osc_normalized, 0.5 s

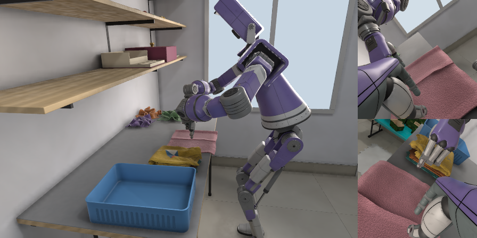R 408 23 87, -1 -12 -99, 9 99 -12, 12, tips 15 28 124, 15 66 125, 6 43 75, -10 40 66. L 370 173 98, 0 -12 -99, -4 99 -12, 11, tips 15 -28 124, 15 -65 125, 6 -44 74, -10 -40 66. Base. Camera 181 1299 569, 21 -92 -32, -98 -21 -3

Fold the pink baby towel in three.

[-0.387, 0.063, -0.030, 0.073, -0.010, -0.033, 0.57, 0.000, -0.030, 0.000, 0.002, 0.030, 0.000, 0.000, 0.000, 0.000, 0.000, 0.000, 0.000, 0.397, 0.031, -0.018, 0.067, -0.003, -0.034, 0.58, 0.000, 0.029, 0.000, 0.000, -0.036, 0.000, 0.000, 0.000, 0.000, 0.000, 0.000, 0.000, 0.000, 0.000, 0.000]
